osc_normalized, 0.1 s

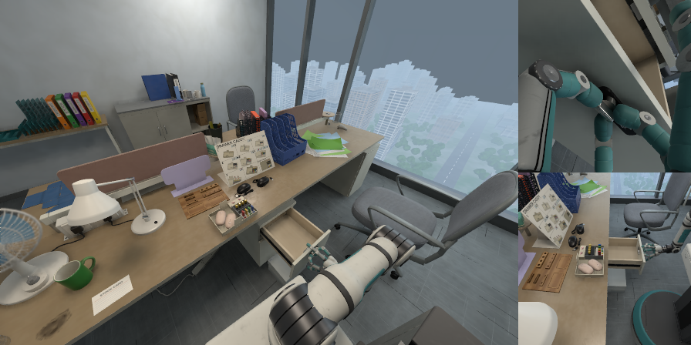R 298 -387 593, 97 12 -22, 12 -99 0, 16, tips 0 -17 132, 89 -29 145, 10 13 132, -10 11 133, -96 -31 142. Base. Camera 14 138 1551, 69 -42 -60, -52 -85 0

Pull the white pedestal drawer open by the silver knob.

[-0.011, -0.004, 0.001, 0.000, 0.000, 0.000, 0.98, 0.000, -0.025, 0.016, 0.000, 0.000, 0.000, 0.018, 0.016, 0.013, -0.017, 0.010, 0.016, 0.000, 0.000, 0.000, 0.000, 0.000, 0.000]
